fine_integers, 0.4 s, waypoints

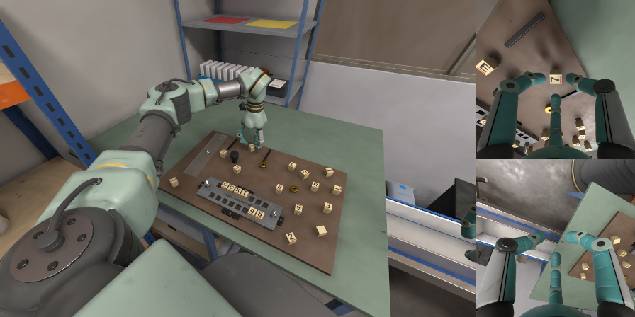R 474 -213 1083, 0 0 -100, -5 100 0, 38, tips 0 -27 147, 23 14 147, -23 14 147. L 598 375 963, 0 0 -100, 99 12 0, 38, tips 0 27 147, 24 -14 147, -23 -13 146. Base. Head 38 43. Camera 92 52 1437, 57 45 -69, 62 -79 0
47376,-21330,108339,-836,31397,-14,3811,0,-2749,14679,2313,1360,14661,-2313,1364,14661,59830,37529,96290,20798,23488,36,3832,0,2713,14679,2357,-1387,14690,-2339,-1349,14638,0,0,0,6650,7529

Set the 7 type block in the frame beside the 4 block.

47385,-21335,108330,-836,31405,-10,3838,0,-2746,14684,2320,1407,14686,-2320,1408,14686,59744,37527,94393,20799,23486,33,2194,0,1795,14680,1530,-871,14698,-1686,-1006,14642,20,19,2,6650,7529
